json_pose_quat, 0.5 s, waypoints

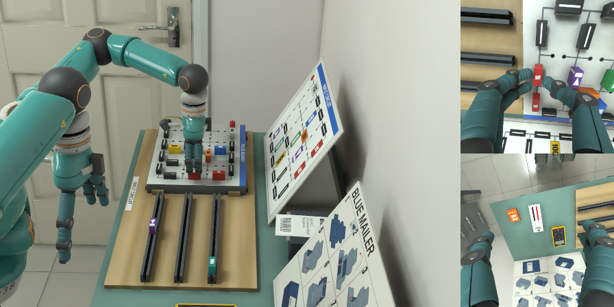R 373 -145 305, 0 0 -100, 0 100 0, 126, tips 0 -75 146, 12 74 147, -12 74 147. L 438 402 80, 1 -4 -100, -16 99 -4, 14, tips 0 16 144, 12 -15 146, -12 -15 146. Base. Camera 730 -906 931, -13 84 -52, 99 16 2
{"right": {"position": [0.373, -0.145, 0.305], "rotation": [0.000, 0.000, -1.000, 0.000], "gripper": 0.126, "thumb": [0.000, -0.075, 0.146], "index": [0.012, 0.074, 0.147], "middle": [-0.012, 0.074, 0.147]}, "left": {"position": [0.438, 0.402, 0.080], "rotation": [0.003, -0.079, 0.997, -0.021], "gripper": 0.014, "thumb": [0.000, 0.016, 0.144], "index": [0.012, -0.015, 0.146], "middle": [-0.012, -0.015, 0.146]}, "base": [0.000, 0.000, 0.000]}

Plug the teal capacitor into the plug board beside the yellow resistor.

{"right": {"position": [0.372, -0.146, 0.304]}, "left": {"position": [0.471, 0.299, 0.092], "rotation": [-0.001, 0.190, 0.982, -0.013], "gripper": 0.045, "thumb": [0.000, 0.031, 0.145], "index": [0.012, -0.031, 0.146], "middle": [-0.012, -0.030, 0.147]}}
